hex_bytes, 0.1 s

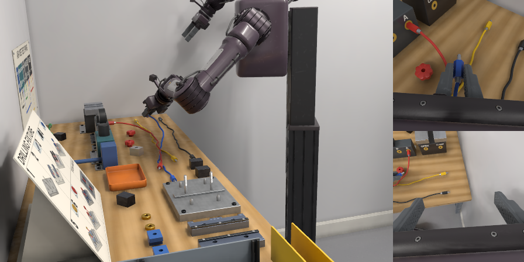R -51 129 2132, -68 73 -2, -15 -11 98, 110. L -221 420 1847, -56 60 56, 71 0 71, 15. Base. Camera 1358, -1 26 96, 100 4 0

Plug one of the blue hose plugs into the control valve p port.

80080080080080080000084A7BD80B8BC7FB773FEF800800800
